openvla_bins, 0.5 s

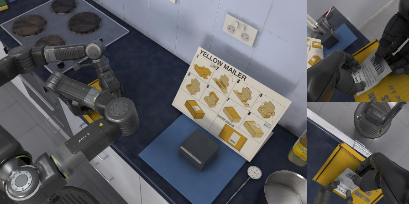R -252 16 1242, 64 -6 77, -39 83 39, 0, tips 15 40 124, 20 54 125, 4 54 125, -12 50 122, -27 52 109. L -195 -13 1281, -9 65 76, -63 -62 46, 33, tips 15 -22 124, 21 -71 125, 4 -70 124, -12 -72 122, -27 -73 109. Base. Camera 1108, 1 -61 -80

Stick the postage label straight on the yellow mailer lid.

128 128 128 128 128 128 45 128 122 129 129 136 128 128 133 128 128 137 128 128 137 128 128 128 128 128 128 128 93 128 128 128 128 128 128 128 127 129 128 128 128 128 128 128 128 128 128
